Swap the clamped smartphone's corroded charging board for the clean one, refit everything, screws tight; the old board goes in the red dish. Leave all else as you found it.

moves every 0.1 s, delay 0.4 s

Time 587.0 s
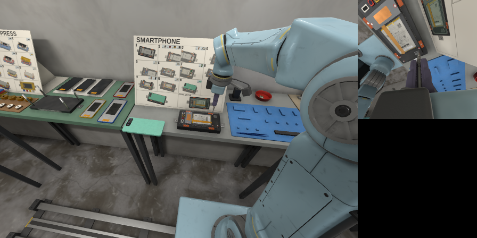C545 R536585354499600501547500588007e548520274 E508546

R500505502499550500500
R500505502500549500500
R501505501500549500500
R501505501500550500500
R501505502499550500500
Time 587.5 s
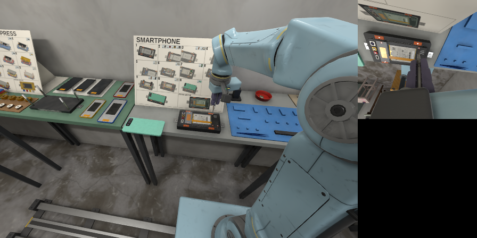C545 R536585354500600501599500514007e548520274 E508546

R501505501499550500500
R501505501500550500500
R501505501500549500500e494501502
R501505501499550500500
R501505500500551500500
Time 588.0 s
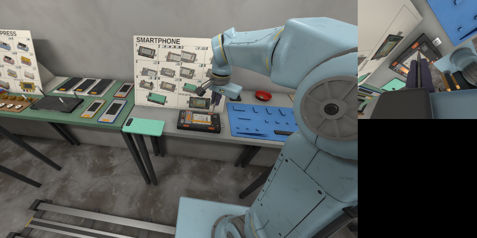C545 R536585355501600501571500430007e547520275 E508546

R502505500500552501500
R502505499500552501500
R501505499500551500500
R501505499500550500500
R501504499500547500500
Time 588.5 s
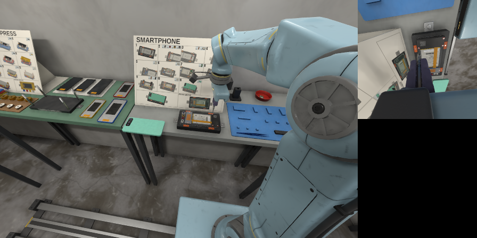C545 R537585355501600500475500403007e545520276 E508546

R500500499500529500500
R500496500
R500495500
hold
hold
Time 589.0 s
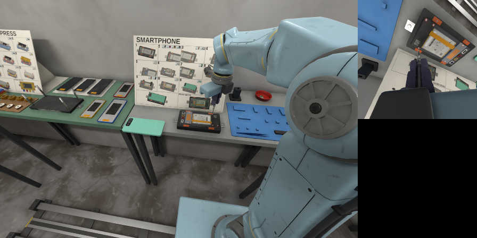C545 R537585355500600499413500452007e545520275 E508546

hold
R500501500500479500500
R499503501500457500500
R499502501499450500500
R499501501499451500500
R498500500500451500500
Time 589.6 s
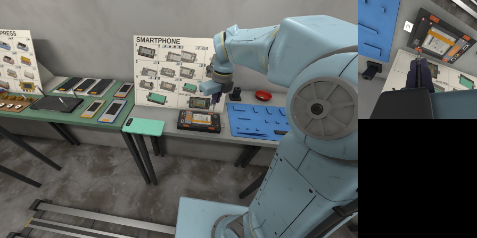C545 R537583355500600499414500449007e545520275 E508546

R498500500500452500500
R498500501499452500500
R499500501499451500500
R498500500499451500500
R499500498500451500500
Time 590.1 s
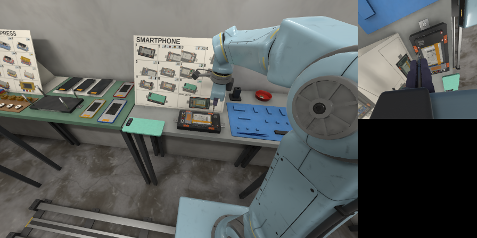C545 R537584355501600500490501401007e546520275 E508546

R499501498500451500500
R499500498500452500500
R499500500499452500500
R499500499499451500500
R500500499500451500500
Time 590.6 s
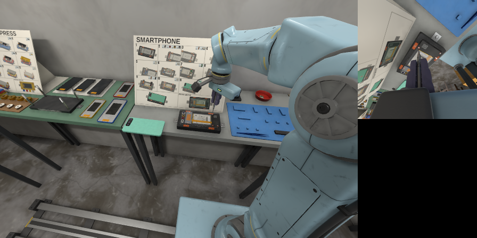C545 R536584355501600501574500432007e546520275 E508546

R500499498500451500500
R500500498500451500500
R501500499500452500500
R501500498500452500500
R501500499500451500500
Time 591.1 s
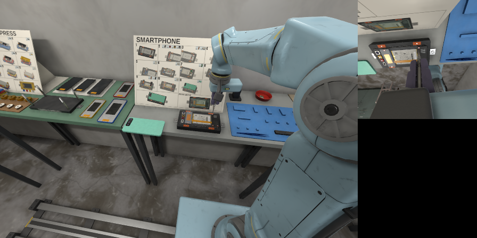C545 R536584354500600501600500509007e547520274 E508546

R502500499500451501500
R502500500499451500500
R502500500499451500500
R501500500500451500500
R503500500500453501500
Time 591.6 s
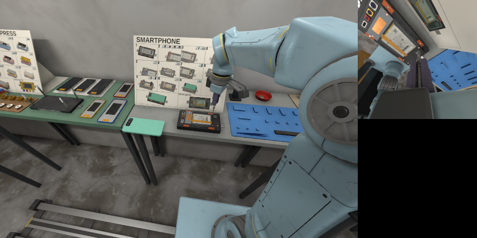C545 R536584353500600501553499585007e548520274 E508546

R501501500500472500500
R500503500500496500500
R499504499500511500500
R500505500500517500500
R499505500500528500500
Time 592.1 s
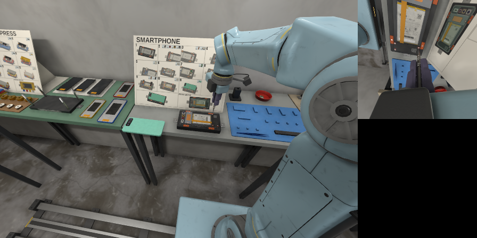C545 R537584353499600500464500593007e549520274 E508546

R499505501499541500500
R499505500500548500500
R499505501500550500500
R498505501500550499500
R498505501499549499500
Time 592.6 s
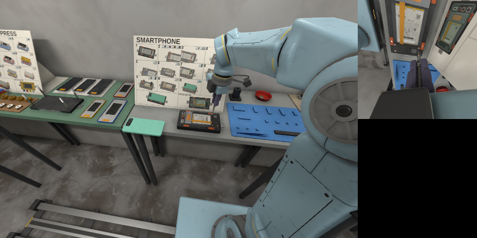C545 R537585353499600501483499599007e549520274 E508546

R499505501500549500500
R499505501500550500500
R499505502499550500500
R500505502499550500500
R500505502499550500500
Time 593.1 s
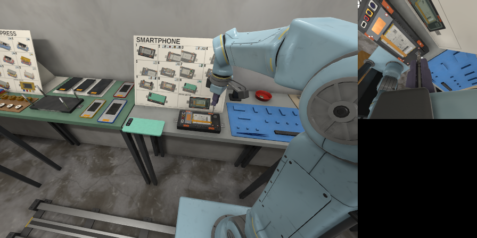C545 R536585354500600501567499574007e548520274 E508546

R500505501500549500500
R500505501500549500500
R501505501500550501500
R501505502499549501500
R501505501499549500500
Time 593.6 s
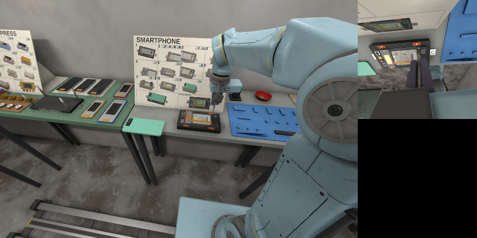C545 R536585355500600501598500481007e547520275 E508546

R501505501500550500500
R501505501500550500500
R502505500500550501500
R502505500500551501500
R501505499500552500500
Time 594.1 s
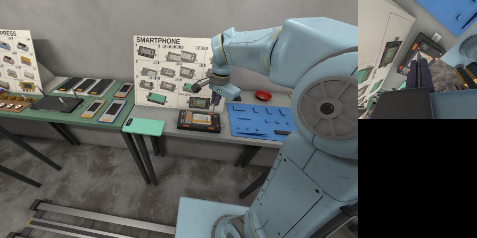C545 R536585355501600501543500410007e546520275 E508546

R501505500499551500500
R501505499500551500500
R501504499500547500500
R501500499500529500500
R501496499500511500500
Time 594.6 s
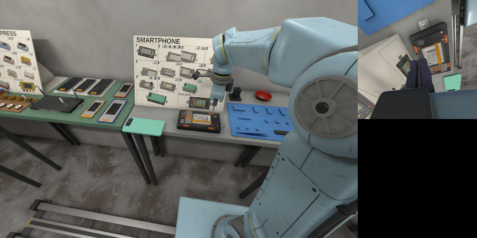C545 R537585355501600500460500408007e546520276 E508546

R500495499
hold
hold
hold
R500501501500479500500
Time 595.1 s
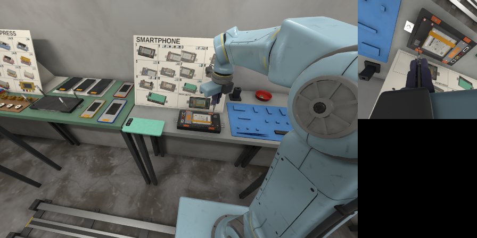C545 R538584355501600499413500450007e546520275 E508546

R499503501500458500500
R499503501500452500500
R498501502499452500500
R498500501499452500500e497500501
R498500500499452500500
